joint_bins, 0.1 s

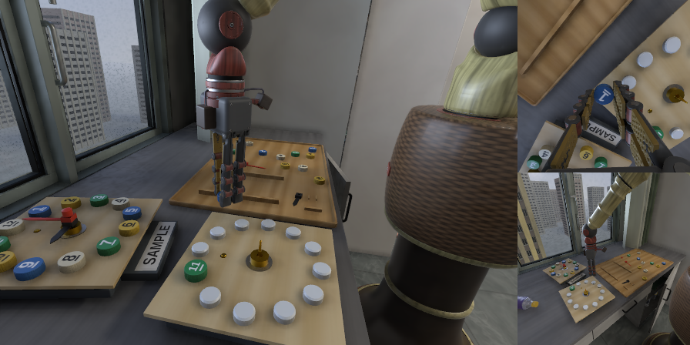R joints -42 35 31 73 0 41 -18, 522 439 103, 0 -1 -100, -87 50 0, 31. Torso joints 263. Base. Camera 300 835 334, 34 -86 -39, -92 -38 5

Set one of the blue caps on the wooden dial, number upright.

123 133 126 123 127 131 138 56 128 128 128 128
